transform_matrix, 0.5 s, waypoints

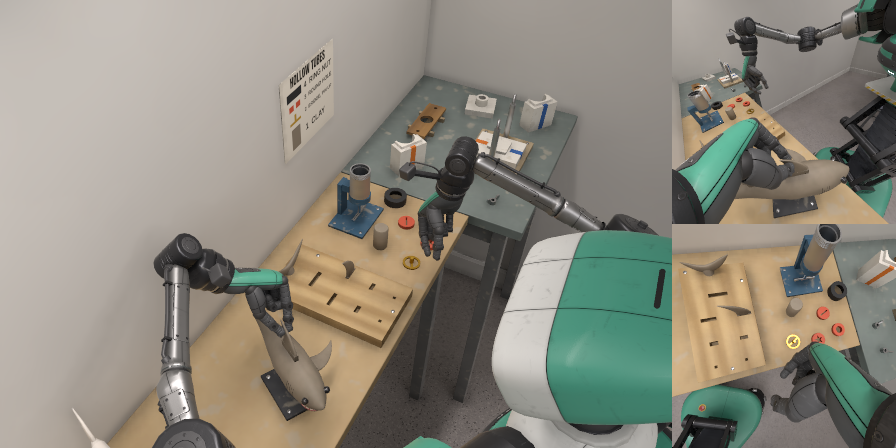R 509 -220 135, -50 33 -80, 78 -23 -58, 16, tips 15 25 124, 15 68 125, 6 44 74, -10 41 66, -21 39 60. L 480 147 195, -51 -7 -86, -9 100 -3, 0, tips 15 -38 124, 16 -53 126, 6 -45 63, -10 -43 56, -22 -41 51. Base. Camera -103 437 1056, 59 -41 -69, -57 -82 -1
right matrix: 0.375 0.779 -0.502 0.509 0.916 -0.228 0.330 -0.220 0.142 -0.584 -0.799 0.135; gripper: 0.016; thumb: 0.015 0.025 0.124; index: 0.015 0.068 0.125; middle: 0.006 0.044 0.074; ring: -0.010 0.041 0.066; little: -0.021 0.039 0.060
left matrix: -0.854 -0.091 -0.513 0.480 -0.063 0.995 -0.073 0.147 0.517 -0.030 -0.855 0.195; gripper: 0.000; thumb: 0.015 -0.038 0.124; index: 0.016 -0.053 0.126; middle: 0.006 -0.045 0.063; ring: -0.010 -0.043 0.056; little: -0.022 -0.041 0.051
base: 0.000 0.000 0.000

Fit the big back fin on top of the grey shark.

right matrix: 0.375 0.779 -0.502 0.509 0.916 -0.229 0.330 -0.220 0.142 -0.584 -0.799 0.135; gripper: 0.015; middle: 0.007 0.044 0.074; ring: -0.010 0.041 0.065
left matrix: -0.855 -0.100 -0.509 0.480 -0.074 0.995 -0.071 0.146 0.513 -0.023 -0.858 0.183; thumb: 0.018 -0.051 0.119; index: 0.019 -0.039 0.121; middle: 0.006 -0.045 0.064
